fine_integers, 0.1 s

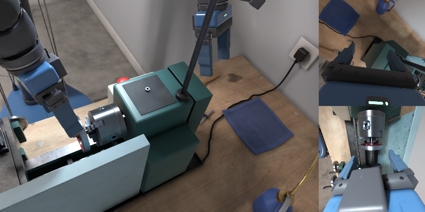R 732 -7 254, 29 21 -93, 93 17 32, 94. L 753 354 291, 45 5 -89, 41 -90 15, 94. Camera 1053 -46 682, -48 41 -78, 50 85 14
73199,-717,25405,18937,23295,5327,9399,75265,35365,29119,29273,6818,7085,9400

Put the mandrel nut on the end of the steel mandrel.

72233,-558,27140,16202,23480,4600,9399,75257,35424,29102,29273,6819,7085,9400
